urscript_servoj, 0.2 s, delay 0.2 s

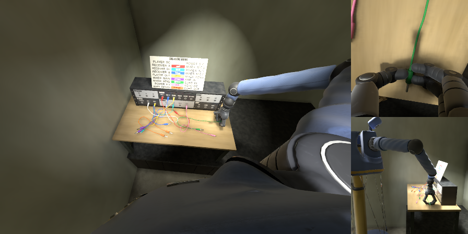R joints 85 73 -122 105 -55 -11 135, 549 -573 9, -1 -3 -100, 96 -28 0, 5, tips 0 -14 157, 15 13 159, -15 15 159. Torso joints 909. Head -19 53. Camera 123 -16 858, 57 -20 -80, -32 -95 1
servoj([1.4755, 1.2705, -2.1325, 1.8305, -0.9564, -0.1994, 2.3617])
rq_move(247)
set_thumb([0.000, -0.014, 0.157])
set_index([0.015, 0.013, 0.159])
set_middle([-0.015, 0.015, 0.159])
set_torso([0.909])
set_head([-0.3301, 0.9246])

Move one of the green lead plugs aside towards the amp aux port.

servoj([1.4715, 1.2752, -2.1325, 1.8265, -0.9530, -0.2003, 2.3524])
rq_move(255)
set_thumb([0.000, 0.003, 0.146])
set_index([0.015, -0.002, 0.150])
set_middle([-0.015, -0.002, 0.150])
set_head([-0.3282, 0.9233])
